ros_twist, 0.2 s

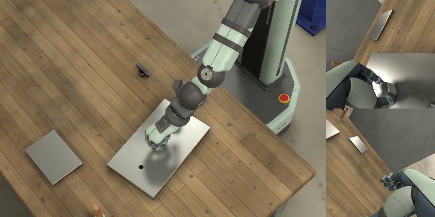R 456 -91 303, 0 0 -100, 100 0 0, 81, tips 13 -10 103, 18 89 104, 3 90 105, -11 90 102. L 654 272 40, 2 6 -100, -97 26 -1, 12, tips 14 -22 104, 12 -55 105, 6 -37 54, -9 -35 48. Camera 1050 820 1353, -31 -41 -86, -76 65 -3

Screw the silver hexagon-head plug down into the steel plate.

right_twist: {linear: {x: 0.000, y: 0.000, z: 0.000}, angular: {x: 0.00, y: 0.00, z: 0.00}}
right_gripper: {position: 0.081}
right_thumb: {thumb_x: 0.000, thumb_y: 0.000, thumb_z: 0.000}
right_index: {index_x: 0.000, index_y: 0.000, index_z: 0.000}
right_middle: {middle_x: 0.000, middle_y: 0.000, middle_z: 0.000}
right_ring: {ring_x: 0.000, ring_y: 0.000, ring_z: 0.000}
left_twist: {linear: {x: 0.001, y: -0.005, z: 0.000}, angular: {x: 0.25, y: -0.12, z: -2.04}}
left_gripper: {position: 0.000}
left_thumb: {thumb_x: 0.000, thumb_y: 0.000, thumb_z: 0.000}
left_index: {index_x: -0.001, index_y: 0.005, index_z: -0.005}
left_middle: {middle_x: 0.000, middle_y: 0.000, middle_z: 0.000}
left_ring: {ring_x: 0.000, ring_y: 0.000, ring_z: 0.000}
